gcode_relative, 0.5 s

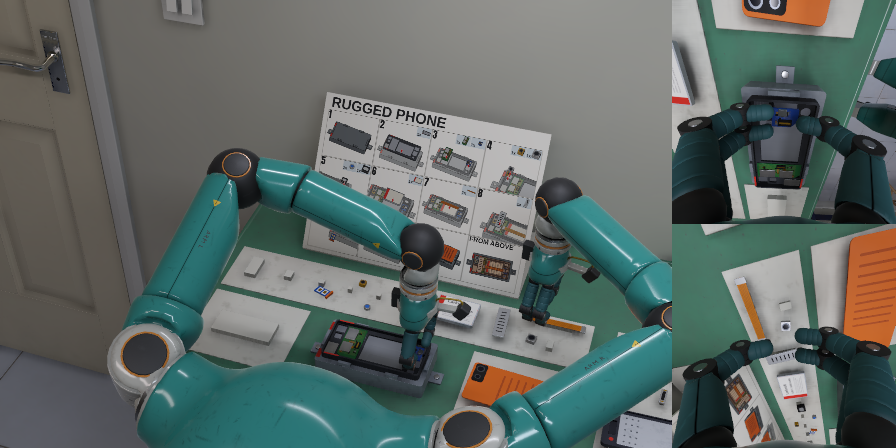R 544 -248 77, -1 0 -100, -98 18 1, 21, tips 0 -20 130, 12 18 131, -12 18 131. L 407 -68 50, 1 0 -100, -100 -1 -1, 22, tips 0 21 130, 12 -18 130, -12 -18 131. Base. Camera -754 -376 1331, 72 27 -64, 34 -94 -2

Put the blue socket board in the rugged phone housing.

T1 G91 G1 X0.0 Y0.0 Z0.0 A0.0 B0.0 C0.0 S21.1
T2 G91 G1 X0.0 Y0.7 Z-4.0 A0.0 B0.0 C0.0 S6.8
